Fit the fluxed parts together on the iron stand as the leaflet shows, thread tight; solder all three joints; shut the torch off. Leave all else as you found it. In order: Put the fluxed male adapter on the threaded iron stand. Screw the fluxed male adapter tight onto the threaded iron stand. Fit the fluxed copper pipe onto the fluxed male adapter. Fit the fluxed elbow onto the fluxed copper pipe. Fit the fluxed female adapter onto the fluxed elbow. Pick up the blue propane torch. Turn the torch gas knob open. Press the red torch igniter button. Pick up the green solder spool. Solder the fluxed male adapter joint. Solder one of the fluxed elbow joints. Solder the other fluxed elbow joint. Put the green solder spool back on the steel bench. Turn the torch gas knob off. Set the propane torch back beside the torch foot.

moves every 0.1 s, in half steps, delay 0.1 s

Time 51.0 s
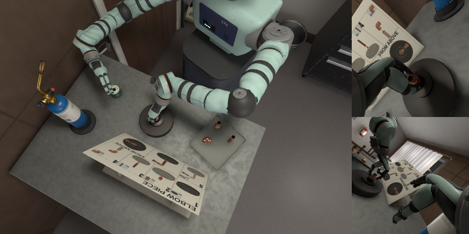C571 R429704355524582448533443425081t513490603i518589604m503590605e438706455 L475729329500600502545499589017t513481604i513440605m505464562e548654315

L503494503497384497500
L505494502497418499500
L503494503499468498500
hold
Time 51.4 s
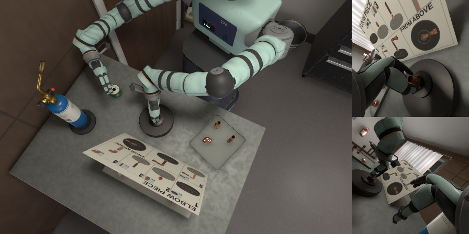C571 R429704355524582448533443425081t513490603i518589604m503590605e438706455 L475728329499600500477500597017t513481604i513440605m505464562e533650329

hold
L504498501500500500500i500501500
Lt500496500i500505500
hold
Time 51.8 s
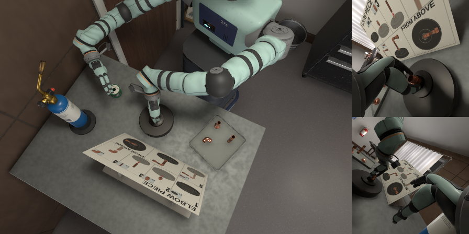C571 R429704355524582448533443425081t513490603i518589604m503590605e438706455 L475728329500600500476500597017t513481604i513440605m505464562e532650330

Lt500496500i500505500
Lt500496500i500501500
hold
Lt499499500i500504499
Lt500494498i501511497m500500498
Lt500488496i502516495m500500497
Lt501485495i503517494
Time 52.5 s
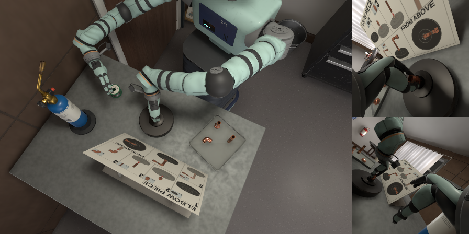C571 R429704355524582448533443425081t513490603i518589604m503590605e438706456 L475728329500600500476500597009t513476604i513445605m506464561e532650330

Lm500500497
hold
Lm500500497
hold
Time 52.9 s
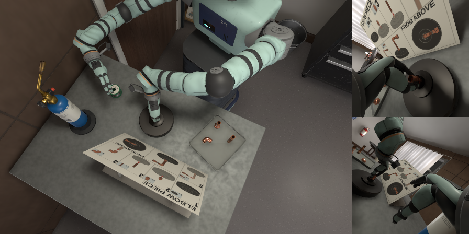C571 R429704355524582448533443425081t513490603i518589604m503590605e438706456 L475728329500600500476500597008t513475604i513446605m506464558e532650330

hold
Lm500500497
L503496501500502500500
L503498501500536500500
L503498501500582500500
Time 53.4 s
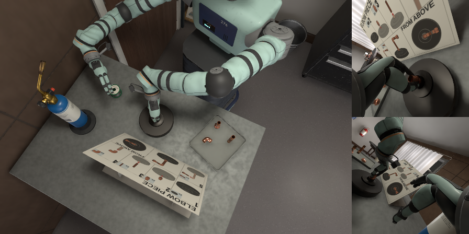C571 R429704355524582448533443425081t513490603i518589604m503590605e438706456 L475728329500600500481500598008t513475604i513446605m506464554e532650330

L504498501501608502500m500499499
L504498501501616502500
L503498501501616502500
L503498501503616501500e587530447
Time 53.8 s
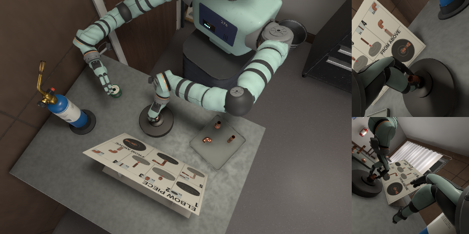C571 R429704355524582448533443425081t513490603i518589604m503590605e438706455 L475728329501600500559499581008t513475604i513446605m506463553e547654316

L504498499502612499500
L504498501501604502500
L504500501503596501500
L502498499503590501500
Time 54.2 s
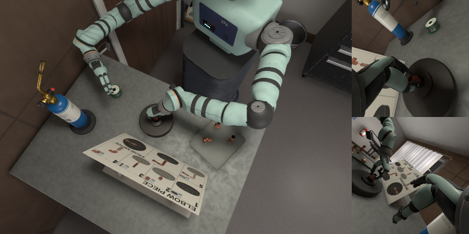C571 R429704355524582448533443425081t513490603i518589604m503590605e438706456 L475729330502600500599498511008t513475604i513446605m506463553e562658307

L501498497501586502500e510552492
L501498497503594501500
L502498499504606501500
L502498499504614501500
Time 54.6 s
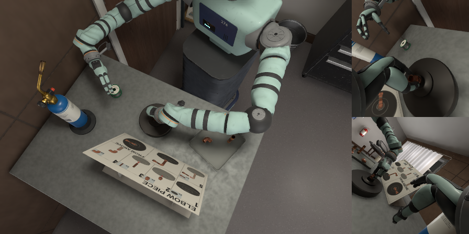C571 R429704355524582448533443425081t513490603i518589604m503590605e438707456 L475728329501600499582498443008t514475604i514446605m506463553e564667306

L500498500503616501500
L501498502503586501500
L503498501502538499500
hold
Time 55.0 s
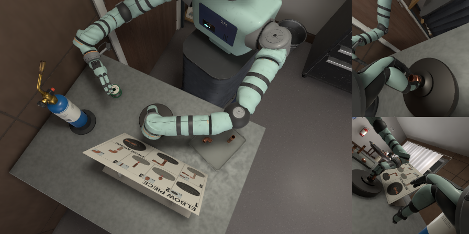C571 R429704355524582448533443425081t513490603i518589604m503590605e438706455 L475728329500600500526500403008t515475604i514446605m506463553e551677313

L503496501
Lt499487496
Lt500494498i501508498
Lt501500500i500499500
Lt500501500
Lt500501500i500498500
Lt499502500i500498500
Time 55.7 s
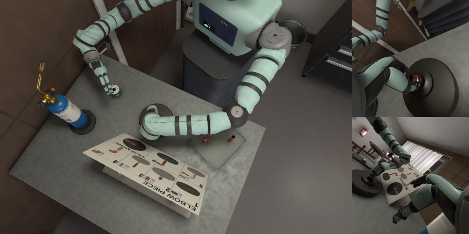C571 R429704355524582448533443425081t513490603i518589604m503590605e438706456 L475728329500600500524500403011t516477604i514443605m506463553e550677314

Lt499502500i500498500
Lt499502500
Li500499500m500500501
Lt499502500i500499500m500501505
Lm500501506
L503498501500470500500t498502501i499499500m500501506
L504498501500422500500m500500504
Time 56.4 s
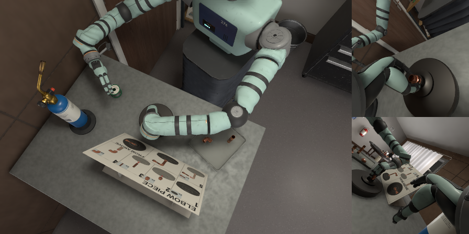C571 R429704355524582448533443425081t513490603i518589604m503590605e438706456 L475728329500600500524500403015t514480604i513441605m506464557e550677314

L506498498498392501500m500500503
L506496498498384501500
L503496501501392502500
L501496504501404504500e512424498
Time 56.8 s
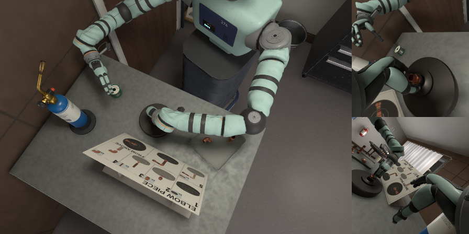C571 R430704355524582448533443425081t513490603i518589604m503590605e438706456 L475729329502600499583498444017t513481605i513440605m506464562e564671306

L502496506501412502500
L504496505501412502500e480462509
L503496501499408503500
L500494500498402501500
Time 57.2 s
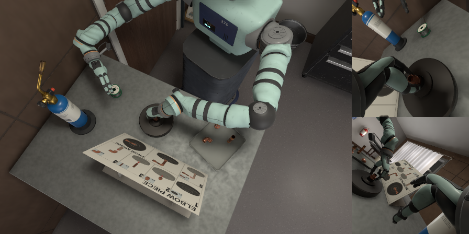C571 R429704355524582448533443425081t513490603i518589604m503590605e438706456 L475729330501600501599499512017t513481605i513440605m506464562e563658307

L500494500498392501500e428480537
L503498501497386499500
L503496503497384499500
L503496501497382499500
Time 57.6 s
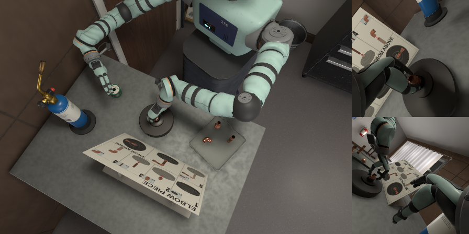C571 R429704355524582448533443425081t513490603i518589604m503590605e438706455 L475729329500600502560499580017t513481605i513440605m506464562e550654314

L503496501497382497500
L501496504497406497500
L501494504499454498500
L504494501499488498500
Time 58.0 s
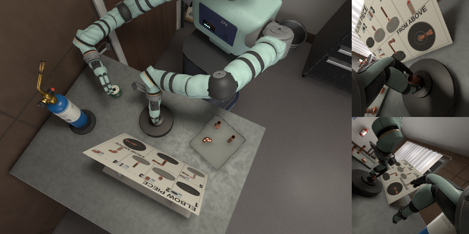C571 R429704355524582448533443425081t513490603i518589604m503590605e438706455 L475729329499600500481500598017t513481605i513440605m506464562e533651329

hold
hold
Lt500494500i500505500
hold
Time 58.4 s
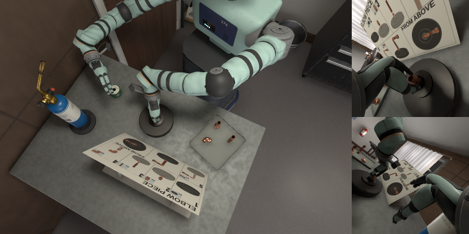C571 R430704355524582448533443425081t513490603i518589604m503590605e438706455 L475728329500600500476500597017t513481605i513440605m506464562e532650330

Lt500494500i500505500
Lt500494500i500501500
Lt501491498i502509498
Lt502482493i503519493m500500498
